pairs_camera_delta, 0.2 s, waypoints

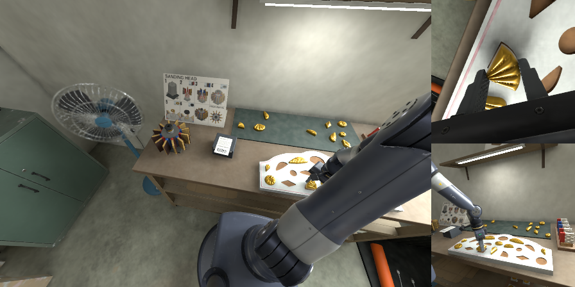R 459 193 675, 1 61 79, -58 -64 51, 41. Base. Camera 707, 0 -61 -79

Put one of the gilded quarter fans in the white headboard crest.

position x=+1 y=+4 z=+4 grip=-5
